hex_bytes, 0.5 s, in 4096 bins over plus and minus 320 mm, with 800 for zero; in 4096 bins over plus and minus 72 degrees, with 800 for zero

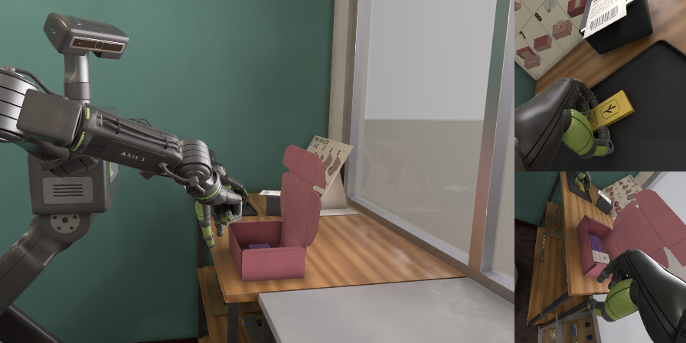R -82 290 868, 6 99 16, 31 -17 94, 18, tips 15 24 124, 15 70 125, 6 44 75, -10 40 66, -21 39 59. L -84 444 1695, 0 100 1, -96 0 -27, 19, tips 17 -22 106, 17 -70 107, 6 -44 72, -10 -40 64, -21 -40 58. Base. Camera 444, 0 17 98, 100 -2 0

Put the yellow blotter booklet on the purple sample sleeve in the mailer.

801802800800800800D0C80080080080080080080080080080080080080080080088C84D5D180280080DF4E8067F38008028157FD8007FF7E18018007E48038007ED800800800
